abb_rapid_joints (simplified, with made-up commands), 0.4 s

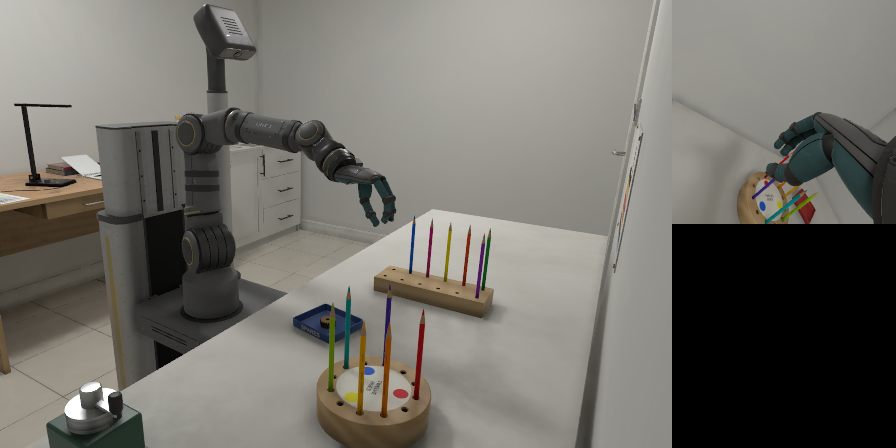R joints 18 -17 22 110 -32 29 47, 508 6 1026, 44 -9 -89, 84 -31 44, 20, tips 12 23 104, 20 56 105, 6 55 105. Torso joints 356. Base. Camera 891 -728 1252, -52 80 -28, 83 55 3
MoveAbsJ [17.9,-16.7,21.7,110.1,-32.0,28.8,47.4], v10, fine, tool0;
g_MoveTo 19.9;
Set_thumb [12.5,22.9,104.3];
Set_index [20.0,55.6,105.3];
Set_middle [5.6,55.4,105.1];
Set_torso [356.2];
Set_base [0.0,0.0,0.0];

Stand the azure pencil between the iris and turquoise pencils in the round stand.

MoveAbsJ [7.7,-21.9,24.5,115.7,-27.5,20.8,42.2], v300, fine, tool0;
g_MoveTo 19.7;
Set_thumb [12.6,23.1,103.9];
Set_index [20.5,55.7,105.2];
Set_middle [5.6,55.8,105.0];
Set_base [-0.1,0.0,0.0];
